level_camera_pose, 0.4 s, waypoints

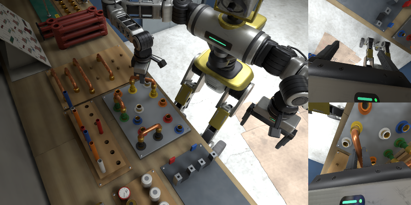R -20 769 691, 0 100 1, -22 1 -98, 14. L 357 639 361, 0 100 0, -75 0 66, 110. Base. Camera 1682, 3 81 59, 100 -4 0
R495692423500600501478501402014 L589660340500600500425500566110 B500500500

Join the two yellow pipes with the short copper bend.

R495692423500600501478501402036
